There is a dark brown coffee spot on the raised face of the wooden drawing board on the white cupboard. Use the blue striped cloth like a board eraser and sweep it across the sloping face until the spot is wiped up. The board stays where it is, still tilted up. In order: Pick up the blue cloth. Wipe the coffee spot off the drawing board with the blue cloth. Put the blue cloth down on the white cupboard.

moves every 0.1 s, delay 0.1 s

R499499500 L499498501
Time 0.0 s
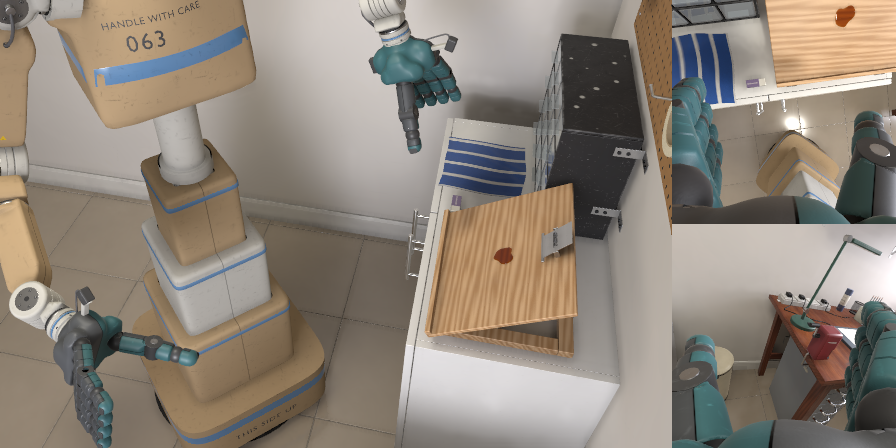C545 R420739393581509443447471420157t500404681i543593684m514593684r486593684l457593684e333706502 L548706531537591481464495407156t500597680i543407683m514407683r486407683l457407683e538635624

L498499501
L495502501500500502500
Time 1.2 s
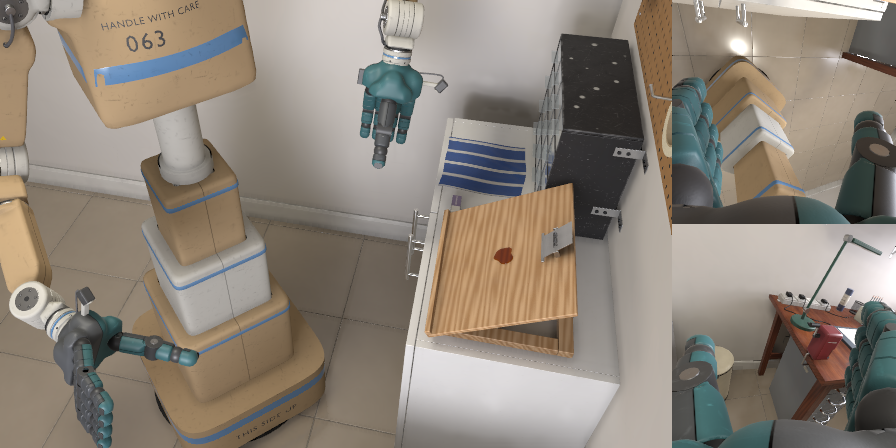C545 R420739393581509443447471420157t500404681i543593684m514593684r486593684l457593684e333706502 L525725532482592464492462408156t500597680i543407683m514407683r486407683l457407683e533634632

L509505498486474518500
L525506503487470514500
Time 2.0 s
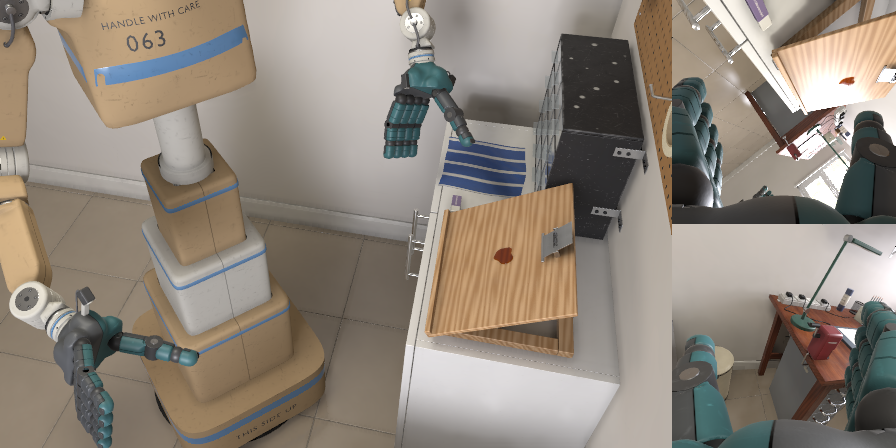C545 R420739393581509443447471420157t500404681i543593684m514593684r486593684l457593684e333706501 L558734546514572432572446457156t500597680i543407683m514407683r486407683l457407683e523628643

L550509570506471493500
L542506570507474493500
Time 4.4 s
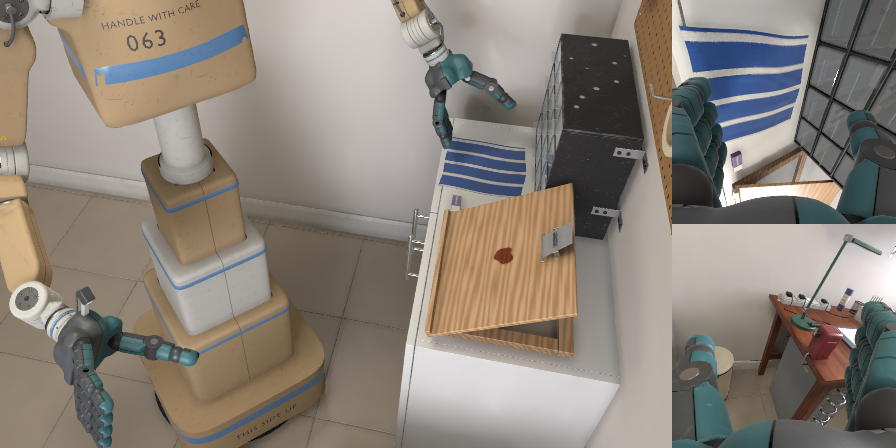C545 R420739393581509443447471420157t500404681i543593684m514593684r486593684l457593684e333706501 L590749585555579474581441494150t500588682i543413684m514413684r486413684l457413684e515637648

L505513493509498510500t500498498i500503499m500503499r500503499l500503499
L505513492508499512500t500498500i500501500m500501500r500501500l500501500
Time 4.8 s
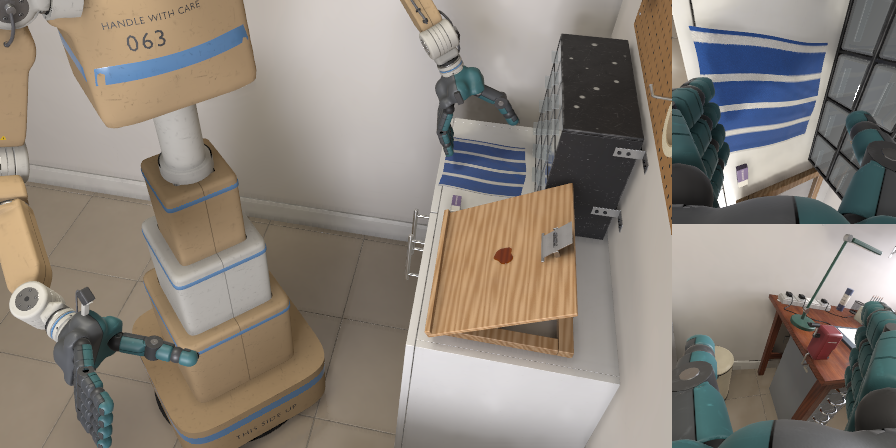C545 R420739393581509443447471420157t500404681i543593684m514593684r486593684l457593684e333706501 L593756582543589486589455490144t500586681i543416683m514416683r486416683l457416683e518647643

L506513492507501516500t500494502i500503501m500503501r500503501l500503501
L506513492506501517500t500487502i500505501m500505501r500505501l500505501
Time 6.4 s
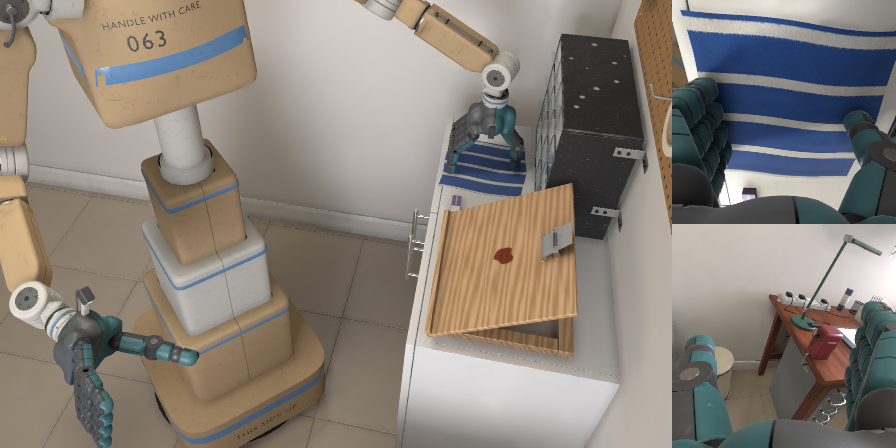C545 R420739393581509443447471420157t500404681i543593684m514593684r486593684l457593684e333706502 L598774577500600500598500481139t500584680i543419684m514419684r486419684l457419684e529674610

hold
L499500500
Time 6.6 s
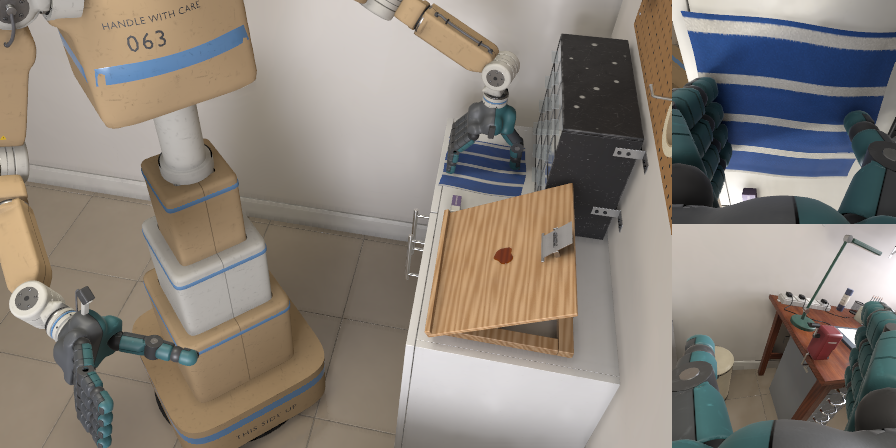C545 R420739393581509443447471420157t500404681i543593684m514593684r486593684l457593684e333706502 L598774577500600500598500482139t500584680i543419684m514419684r486419684l457419684e529674610

L499501500
L498501500
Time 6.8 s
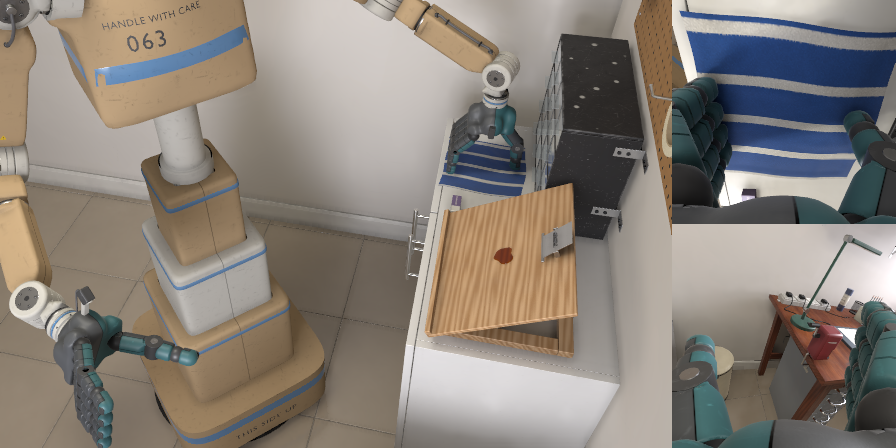C545 R420739393581509443447471420157t500404681i543593684m514593684r486593684l457593684e333706502 L598775577500600500598500481139t500584680i543419684m514419684r486419684l457419684e529675610

hold
hold
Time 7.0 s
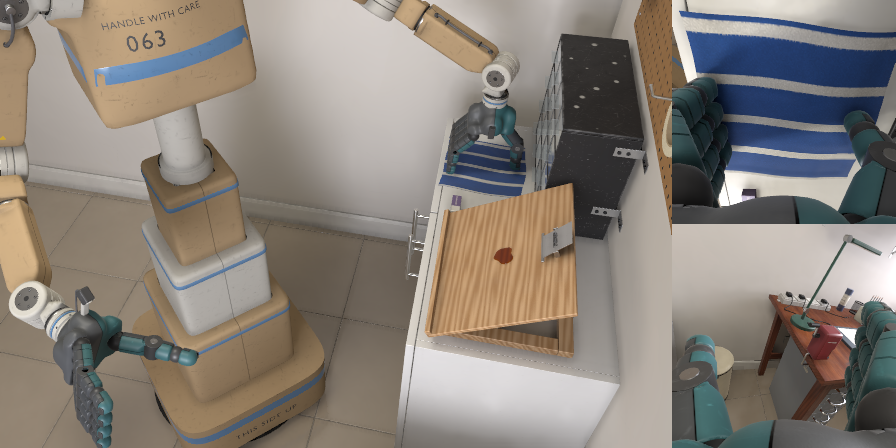C545 R420739393581509443447471420157t500404681i543593684m514593684r486593684l457593684e333706502 L598775577500600500598500481139t500584680i543419684m514419684r486419684l457419684e529675609

Lt500495500i500505500m500505500r500505500l500505500
hold
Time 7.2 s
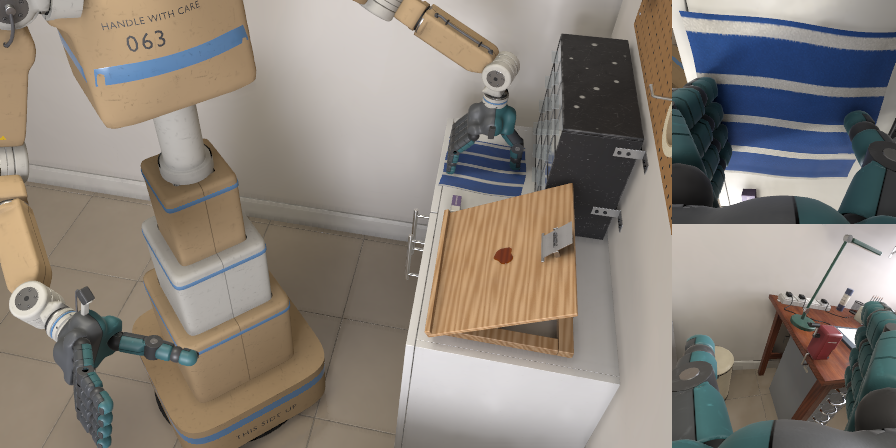C545 R420739393581509443447471420157t500404681i543593684m514593684r486593684l457593684e333706502 L598775577500600500598500481139t500584680i543419684m514419684r486419684l457419684e529675609

Li500505500m500505500r500505500l500505500
Lt500495500i500505500m500505500r500505500l500505500
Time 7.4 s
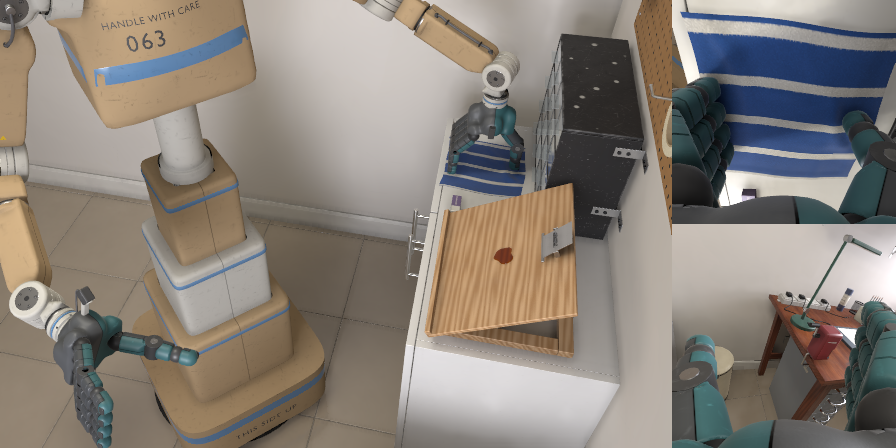C545 R420739393581509443447471420157t500404681i543593684m514593684r486593684l457593684e333706502 L598775577500600500598500481133t500582680i543423683m514423683r486423683l457423683e529675609

Lt500494500i500505500m500505500r500505500l500505500
Li500505500m500505500r500505500l500505500
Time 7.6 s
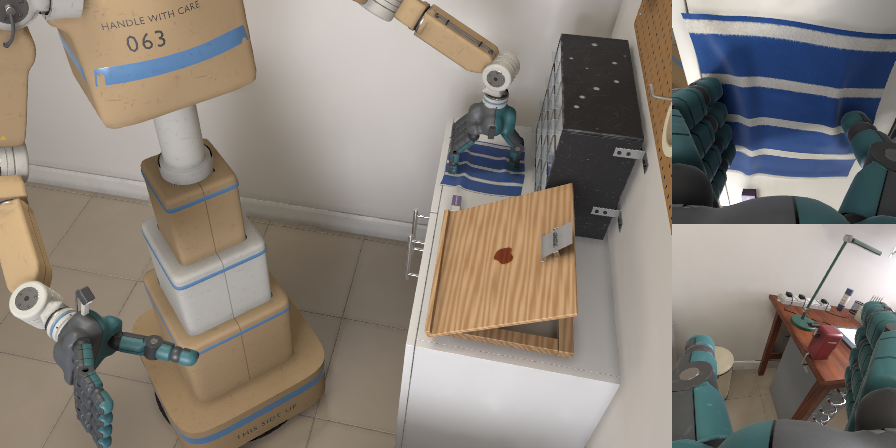C545 R420739393581509443447471420157t500404681i543593684m514593684r486593684l457593684e333706502 L598775577500600500598500481129t500580680i543425683m514425683r486425683l457425683e529675609

Lt500494500i500505500m500505500r500505500l500505500
Lt500494500i500506500m500506500r500506500l500506500
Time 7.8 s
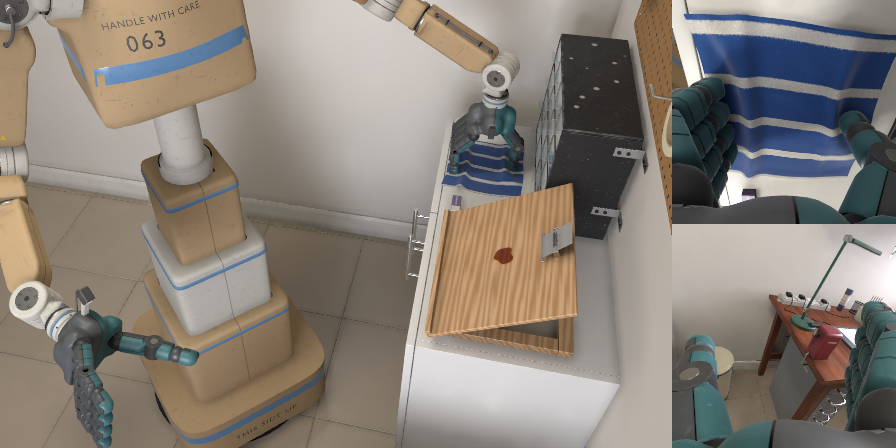C545 R420739393581509443447471420157t500404681i543593684m514593684r486593684l457593684e333706502 L598775577500600500598500481124t500577680i543427683m514427683r486427683l457427683e529675609

Lt500494500i500506500m500506500r500506500l500506500
Lt500494500i500506500m500506500r500506500l500506500
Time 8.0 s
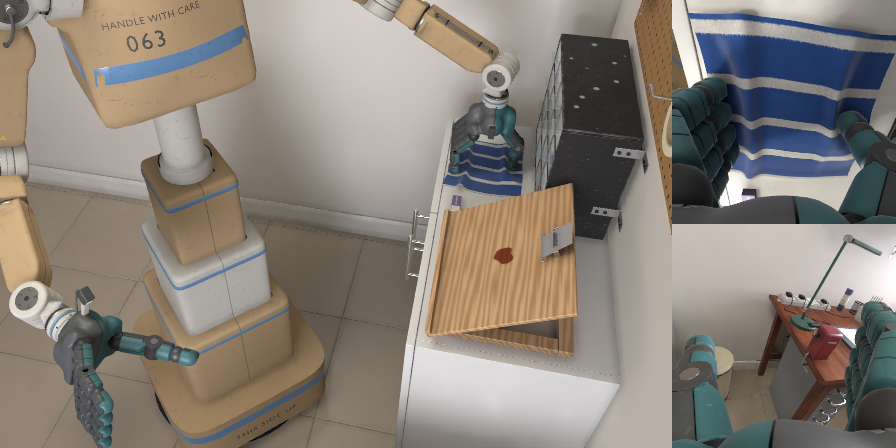C545 R420739393581509443447471420157t500404681i543593684m514593684r486593684l457593684e333706502 L598775577500600500598500481119t500575680i543430683m514430683r486430683l457430683e529675609

Lt500493500i500506500m500506500r500506500l500506500
Lt500493500i500506500m500506500r500506500l500506500
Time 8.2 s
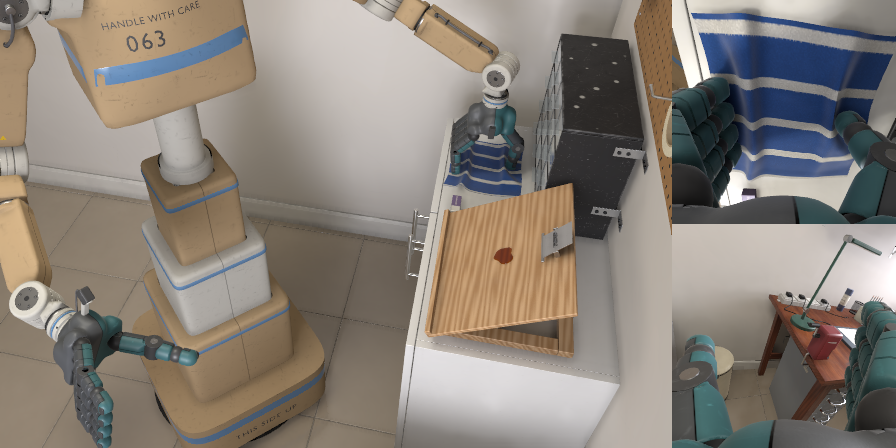C545 R420739393581509443447471420157t500404681i543593684m514593684r486593684l457593684e333706502 L598775577500600500598500481114t500573680i543433683m514433683r486433683l457433683e529675609

Lt500493501i500506501m500506501r500506501l500506501
Lt500493501i500506501m500506501r500506501l500506501
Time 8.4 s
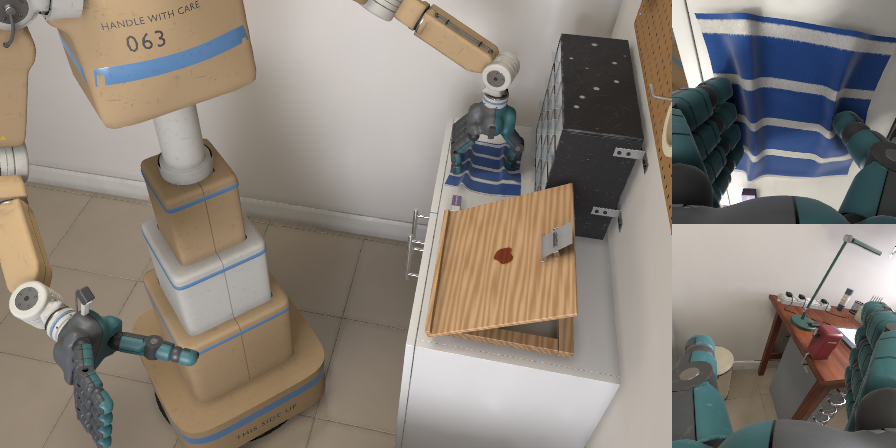C545 R420739393581509443447471420157t500404681i543593684m514593684r486593684l457593684e333706502 L598775577500600500598500481109t500570680i543436683m514436683r486436683l457436683e529675609

Lt500493501i500506501m500506501r500506501l500506501
Li500505500m500505500r500505500l500505500
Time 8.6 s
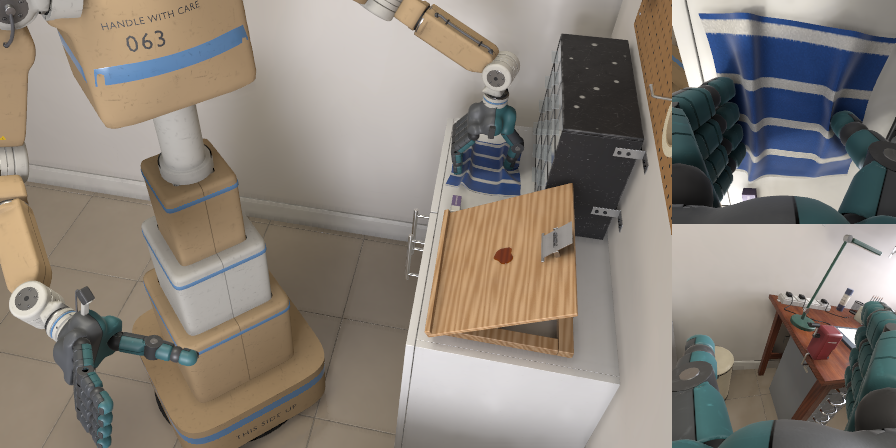C545 R420739393581509443447471420157t500404681i543593684m514593684r486593684l457593684e333706502 L598775577500600500598500481103t500568680i543439684m514439684r486439684l457439684e529675609

Lt500494500i500504500m500504500r500504500l500504500
Li500504500m500504500r500504500l500504500
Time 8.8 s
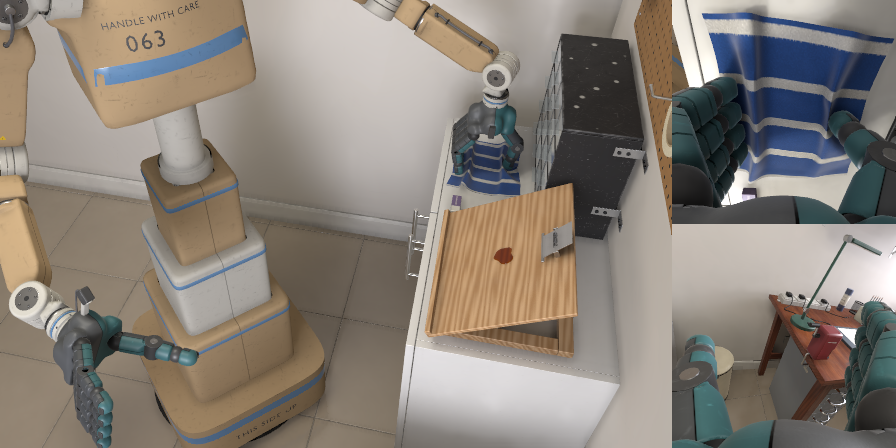C545 R420739393581509443447471420157t500404681i543593684m514593684r486593684l457593684e333706502 L598775577500600500598500481099t500566680i543441684m514441684r486441684l457441684e530675609

Lt500494500i500505500m500505500r500505500l500505500
Lt500494500
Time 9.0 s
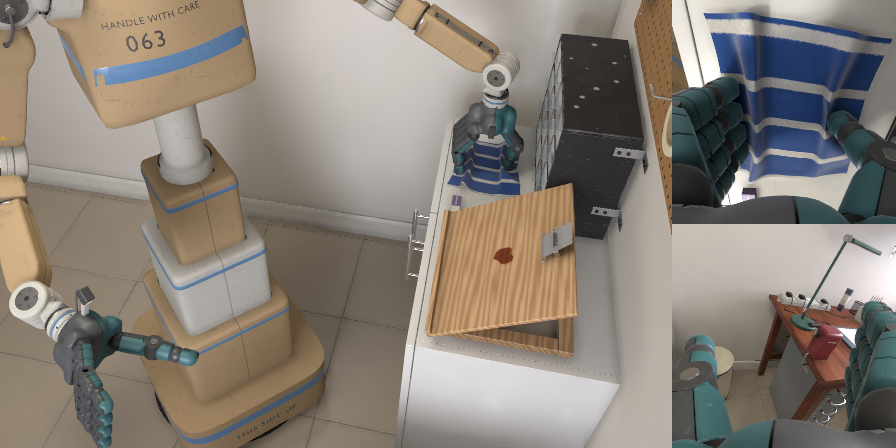C545 R420739393581509443447471420157t500404681i543593684m514593684r486593684l457593684e333706502 L598775577500600500598500481096t500564680i543442684m514442684r486442684l457442684e530675609

Lt500494501i500505500m500505500r500505500l500505500
Lt500494501i500505500m500505500r500505500l500505500
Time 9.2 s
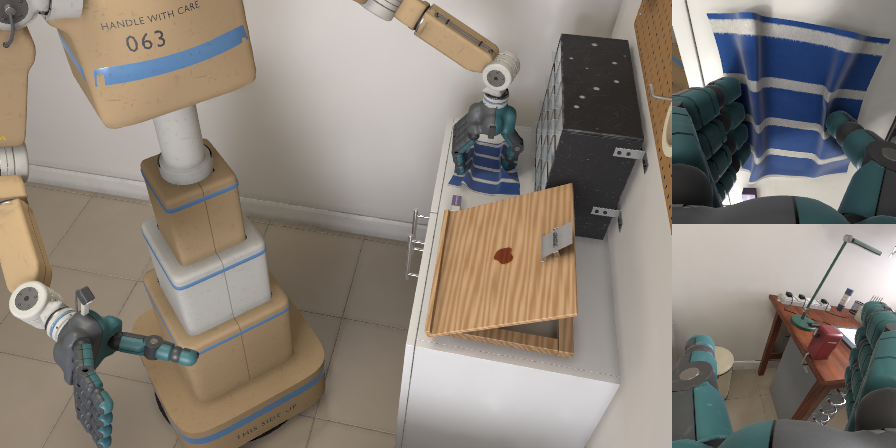C545 R420739393581509443447471420157t500404681i543593684m514593684r486593684l457593684e333706502 L598775577500600500598500481092t500562680i543445684m514445684r486445684l457445684e530675609

Lt500494500i500505500m500505500r500505500l500505500
Li500505500m500505500r500505500l500505500
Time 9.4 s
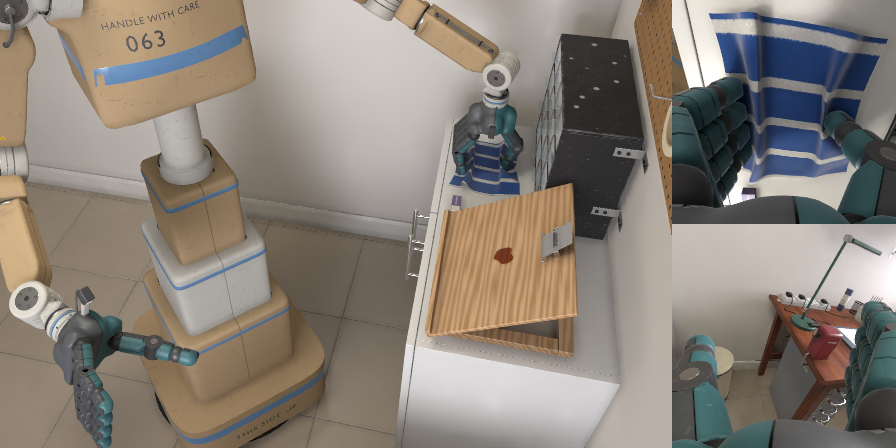C545 R420739393581509443447471420157t500404681i543593684m514593684r486593684l457593684e333706502 L598774577500600500598500481087t500560680i543447684m514447684r486447684l457447684e530675609

Lt500495500i500505500m500505500r500505500l500505500
L498502501t500494500i500505500m500505500r500505500l500505500
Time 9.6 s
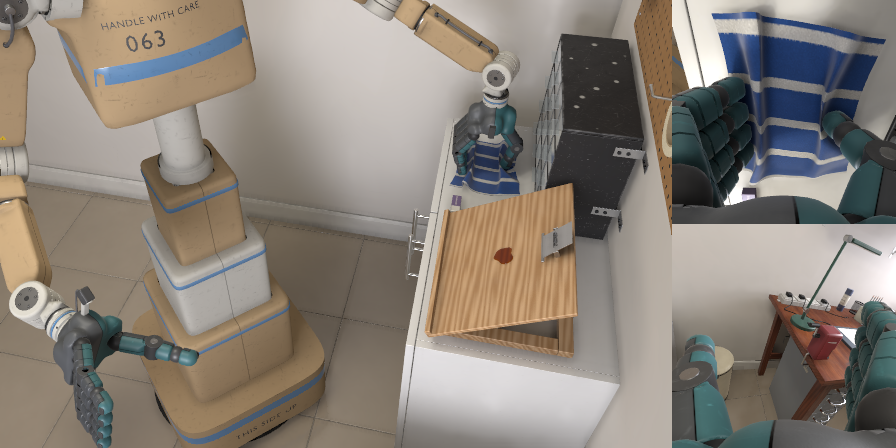C545 R420739393581509443447471420157t500404681i543593684m514593684r486593684l457593684e333706502 L598774577500600500598500481083t500558680i543449683m514449683r486449683l457449683e529675609

Li500505500m500505500r500505500l500505500
Lt500494500i500505500m500505500r500505500l500505500
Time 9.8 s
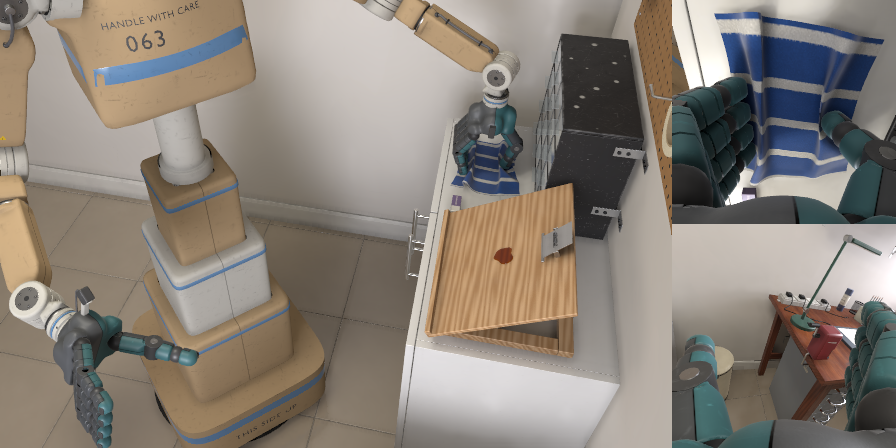C545 R420739393581509443447471420157t500404681i543593684m514593684r486593684l457593684e333706502 L598774577500600500598500481079t500557680i543452683m514452683r486452683l457452683e530675609

Lt500494500i500505500m500505500r500505500l500505500
Li500505500m500505500r500505500l500505500
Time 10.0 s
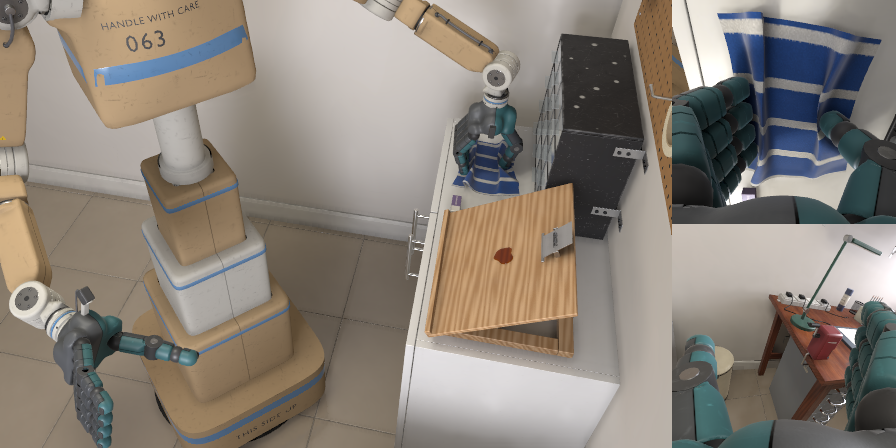C545 R420739393581509443447471420157t500404681i543593684m514593684r486593684l457593684e333706502 L598774577500600500598500481075t500555680i543454683m514454683r486454683l457454683e530675609

Lt500495500i500505500m500505500r500505500l500505500
Lt500495500i500505500m500505500r500505500l500505500
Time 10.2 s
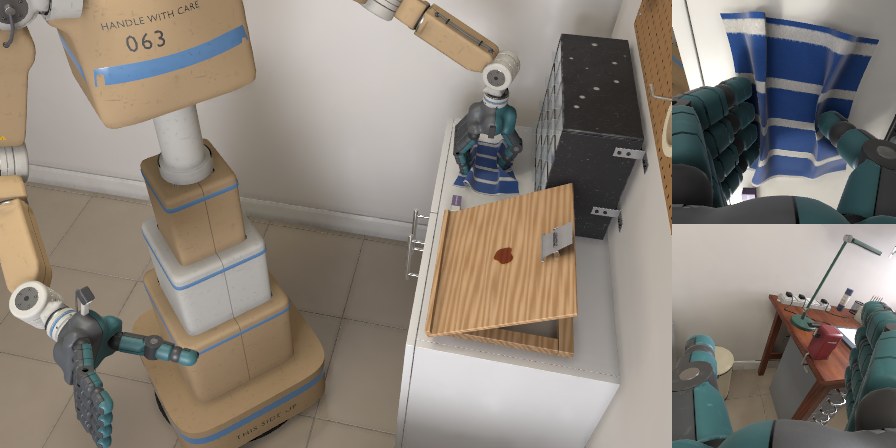C545 R420739393581509443447471420157t500404681i543593684m514593684r486593684l457593684e333706502 L598774577500600500598500481071t500553680i543456683m514456683r486456683l457456683e530675609

Lt500495500i500505500m500505500r500505500l500505500
Lt500495501i500505500m500505500r500505500l500505500
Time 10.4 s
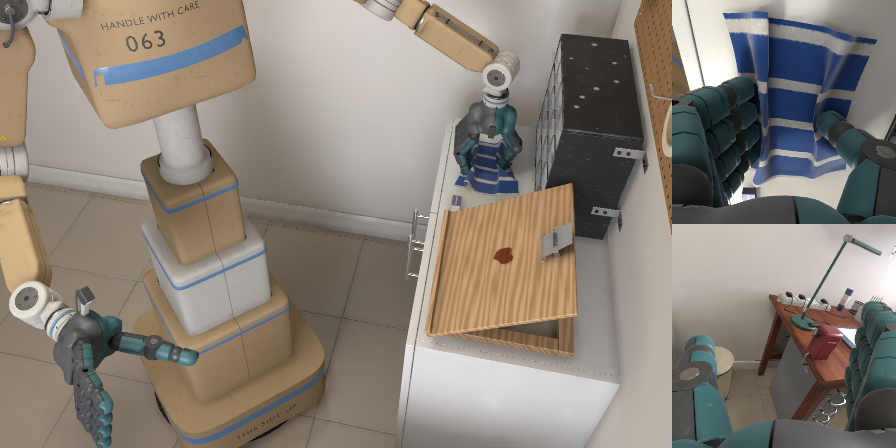C545 R420739393581509443447471420157t500404681i543593684m514593684r486593684l457593684e333706502 L598774577500600500598500481067t500551680i543459683m514459683r486459683l457459683e530675609

Lt500495501i500505500m500505500r500505500l500505500
Lt500495500i500505500m500505500r500505500l500505500
